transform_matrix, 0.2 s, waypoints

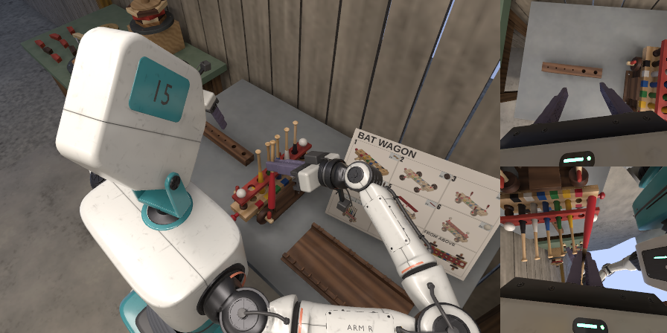R 369 -3 319, -11 90 -43, -96 2 28, 9. L 424 332 242, 33 8 -94, 25 -97 0, 80. Base. Camera -34 -402 987, 41 50 -76, 71 -70 -9
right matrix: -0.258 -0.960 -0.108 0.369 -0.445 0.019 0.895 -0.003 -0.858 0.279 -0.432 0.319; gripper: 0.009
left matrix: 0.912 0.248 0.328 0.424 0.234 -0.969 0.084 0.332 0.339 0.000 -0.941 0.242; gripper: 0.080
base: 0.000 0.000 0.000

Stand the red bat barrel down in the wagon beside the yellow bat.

right matrix: -0.128 -0.980 -0.151 0.362 -0.383 -0.092 0.919 0.027 -0.915 0.176 -0.364 0.324; gripper: 0.000
left matrix: 0.912 0.248 0.328 0.424 0.234 -0.969 0.084 0.332 0.338 0.000 -0.941 0.241
